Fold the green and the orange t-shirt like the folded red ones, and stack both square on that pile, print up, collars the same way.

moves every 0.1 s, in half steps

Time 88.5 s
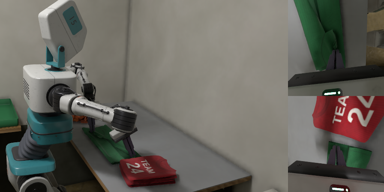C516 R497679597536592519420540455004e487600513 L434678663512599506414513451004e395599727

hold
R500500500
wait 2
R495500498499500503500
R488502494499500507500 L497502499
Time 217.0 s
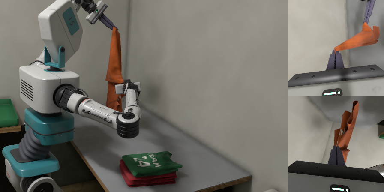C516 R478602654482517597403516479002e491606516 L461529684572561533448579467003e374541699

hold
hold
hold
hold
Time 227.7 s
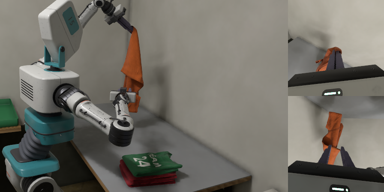C516 R480606651502502600400501502040e485613509 L484529698570559540571448452003e389544692

hold
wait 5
L500500500498498501500
L500500500495494498500
L500500500490492494500
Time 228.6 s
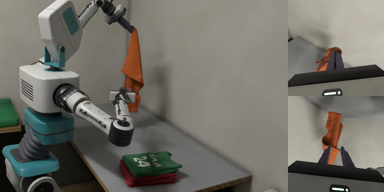C516 R480607651502502600400501502040e485613509 L484529698570559540571447454003e389543692

L500500500488490493500
L499502503485488492500
L501502502485488492500
L499502503485488492500
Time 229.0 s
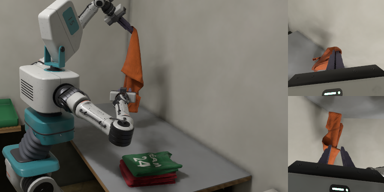C516 R480607651502502600400501502040e485613509 L484530698570559540571439466003e390544692

L499502503485486492500
L501502502484486490500
L500502500484486490500
L498500501484486490500
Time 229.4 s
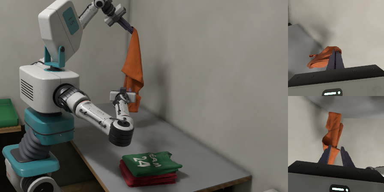C516 R480607651502502600400501502040e485613509 L484530699570559540569431481003e390545693

L498500501482486491500
L501502502481484489500
L501502502481484489500e496498502
L501502502481484489500
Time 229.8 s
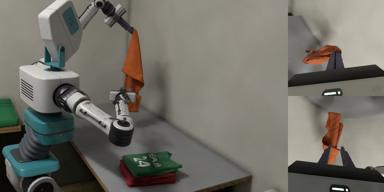C516 R480606651502502600400501502040e485613509 L484531699570559540566425497003e390545694

L498500501481486489500
L500502500481486489500
L501502502482484491500
L501502502482484491500
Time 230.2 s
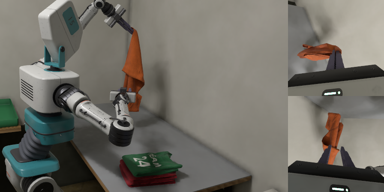C516 R480607651502502600400501502040e485613509 L484531699570559540558420517003e390545694

L501502502481484489500
L499502503481484489500
L499504503481484489500
L501502502482486491500
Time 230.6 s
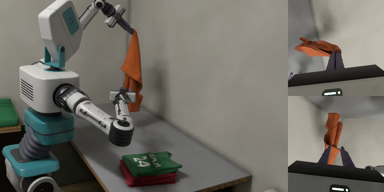C516 R480606651502502600400501502040e485613509 L484531700570559540550419532003e390546695

L501502502482486491500
L498502501484486490500
L498502501484486490500
L499502503484486490500
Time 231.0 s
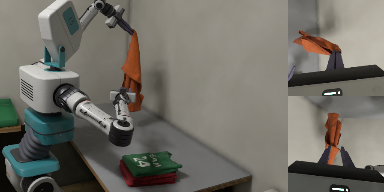C516 R480606651502502600400501502040e485613509 L484532700570559540538422549003e390547695

L501502502484486490500
L501502502485486492500
L498500501485488492500e497496499
L500500500485488492500
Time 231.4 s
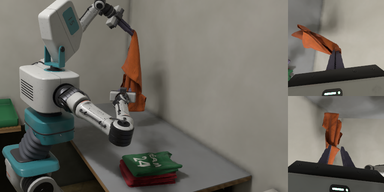C516 R480607651502502600400501502040e486613509 L484533700570559540527426561003e390547696

L499500503488488493500
L501502502488490494500
L500502500494494496500
hold
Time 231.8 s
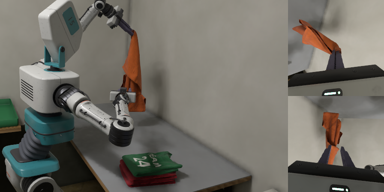C516 R480607651502502600400501502040e486613509 L484533701570559540520430569003e391547696

hold
hold
hold
hold
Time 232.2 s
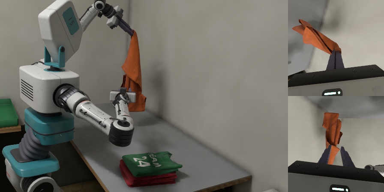C516 R480606651502502600400501502040e486613509 L484533701570559540520430569003e390547696

hold
hold
hold
hold
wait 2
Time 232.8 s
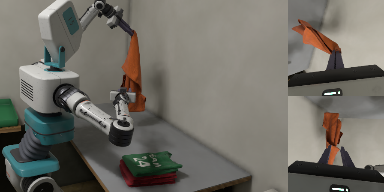C516 R480607651502502600400501502040e486613509 L484533701570559540520430569003e390547696

hold
hold
hold
hold
R495496513508502503500e505534515
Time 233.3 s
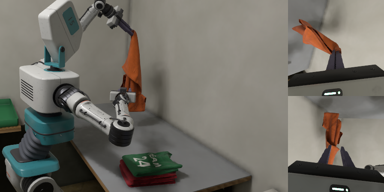C516 R480606651502502600400501502040e486613509 L484533701570559540520430569003e390547696

R492492524515504504503
R490490529520506506500
R489490532523508507504
R488490535523508507500 L500498500499500498500
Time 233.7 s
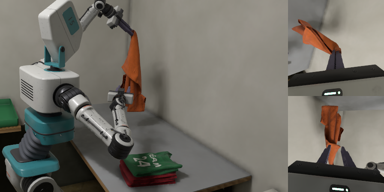C516 R478605657506488599400496506044e485633519 L484533701570559540520430569003e390547696

R488488535523506507500
R486488536525508506500
R486488536525508506504
R486490536525508506500
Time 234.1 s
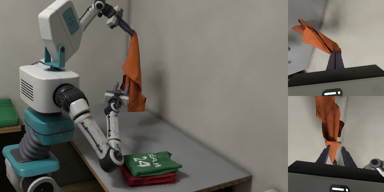C516 R475602664512473595401490510048e474657535 L484533701570559540519430569003e390548696

R486490536525506506500
R487490533523506507500
R488490530520506506500
R487492528520504506500
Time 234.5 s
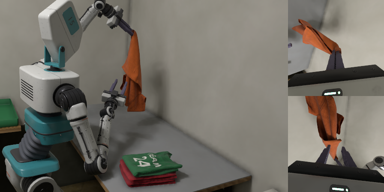C516 R473600672518457588402484512048e455671551 L484533701570559540519430569003e390548696

R489492523518504505503
R495496513
R497498504503500501500
hold
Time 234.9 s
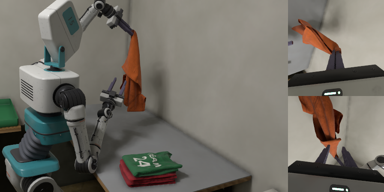C516 R471599676522449583403480513051e444675558 L484533701570559540519430569003e390548696

R500500500
hold
hold
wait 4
R500492500e498494501 L500494500e499492498
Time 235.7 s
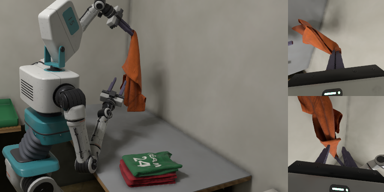C516 R471599676522449583403480513051e445675558 L484533701570559540519430569003e390548696

R500478500e498480501 L500480500e499478498
R499464498e500466500 L499462498e499462498
R499452498e505458502 L499450498e501454493
R500450500e508456503 L500450500e501454493
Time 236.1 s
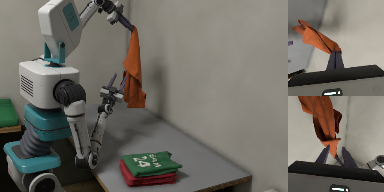C516 R471591676522448583403480513051e445668558 L484525701570559540519430569003e390540695

R501456502e505458502 L500454500e501456497
R500462500e500460500 L500460500e500460500
R500462500e500462500 L500460500e500462500
R500462500e499462498 L500462500e500462500
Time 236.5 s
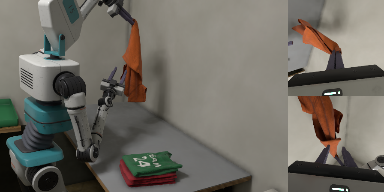C516 R471582676522449583403480513051e446659559 L484516701570559540519430569003e390531695

R500468500e494462496 L499468498e499464507
R500484500e488470493 L500482500e499476512
Re491488495
hold
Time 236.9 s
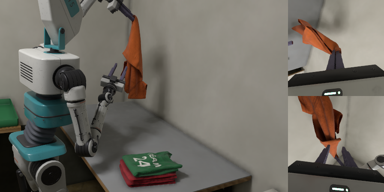C516 R471578676521449583403480513051e444653558 L484511701570559540519430569003e390526696

hold
hold
hold
hold
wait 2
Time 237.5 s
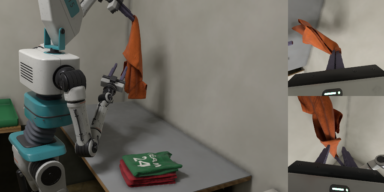C516 R471578676522449583403480513051e444654558 L484511701570559540519430569003e390526696

hold
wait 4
Re483504506
hold
hold
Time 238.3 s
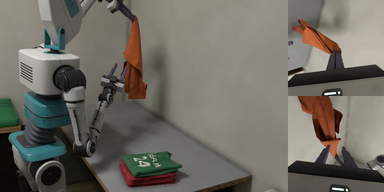C516 R471578676522449583403480513051e442654559 L484511701570559540519430569003e390526696

Re483502506
hold
hold
R499498507506498504500e485502514
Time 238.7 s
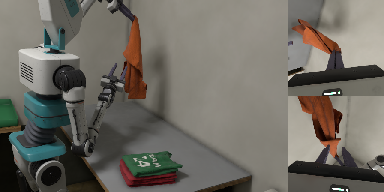C516 R471578676521448583403480512051e440654560 L484511701570559540519430569003e390526696

R499496512512496507500
R499494516515494508500
R497494517516492510500
R498494519517490512500
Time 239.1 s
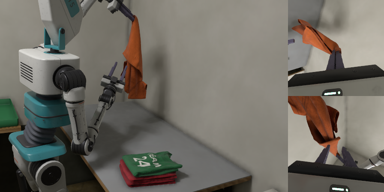C516 R471577679521441578404473506051e439654564 L484511701570559540519430569003e390526696

R498494519517490512500
R499494521519490511500
R499494521519490513500
R499494521519490513500
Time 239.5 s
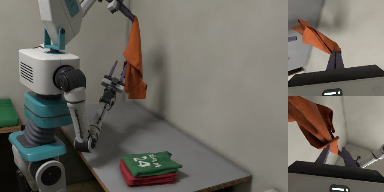C516 R470575684522432570408463492051e441654570 L484511701570559540519430569003e390526696

R499494521519490513500
R499492521519490513500
R499494521519490511500
R499494521519490511500
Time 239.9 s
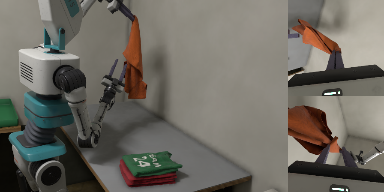C516 R470574689523424561412457479051e442652577 L484511701570559540519430569003e390526696

R499494521518490514500
R498496519518490514500
R498496519519490511500
R500496518516492510500e508486536
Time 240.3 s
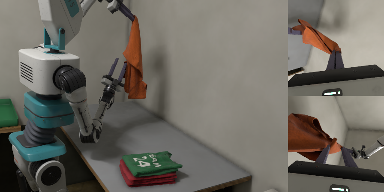C516 R470573693527419552419452467051e443649585 L484511701570559540519430569003e390526696

R501496517516492510500 L500500500
R501496515514492511500
R500496513513494509500
R500498509507496505500
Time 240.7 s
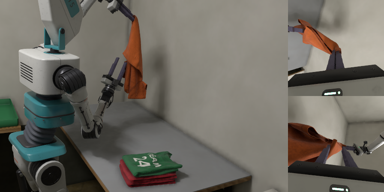C516 R470572696530416544424451457051e443646592 L484511701570559540519430569003e390526696

hold
hold
hold
hold
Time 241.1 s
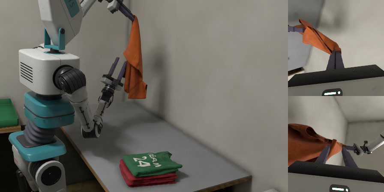C516 R470572696530416545425450457051e443646593 L484511701570559540519430569003e390526696

hold
hold
hold
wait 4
R503492505
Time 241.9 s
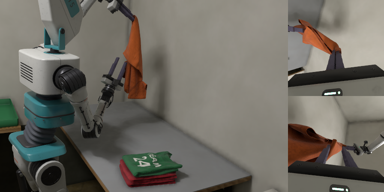C516 R470572696530416545425450457051e443646593 L484511701570559540519430569003e390526696

R505484511
R507480514
R509478518
R510476517
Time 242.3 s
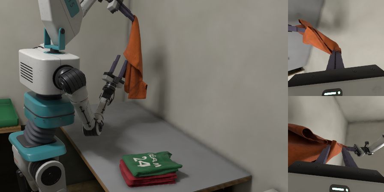C516 R471569699530416545424450457051e444644597 L484511701570559540519430569003e390526696

R510476517
R510476517
R509478518
R508480516
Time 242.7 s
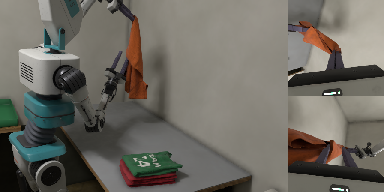C516 R474563703530416545424450457051e445641601 L484511701570559540519430569003e390526696

R506482513
R503490507
hold
R500500500
